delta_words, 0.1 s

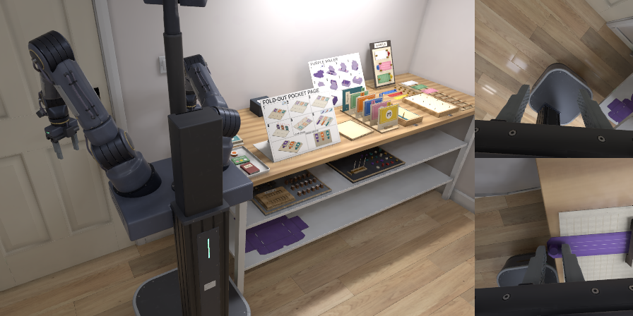R -234 925 1763, -1 100 -1, 91 1 42, 21. L -637 744 1205, 0 100 0, 46 0 89, 65. Base. Camera 945, 1 53 84, 100 -2 0

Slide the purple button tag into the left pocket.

R tipaway 0 open 5 B500500500
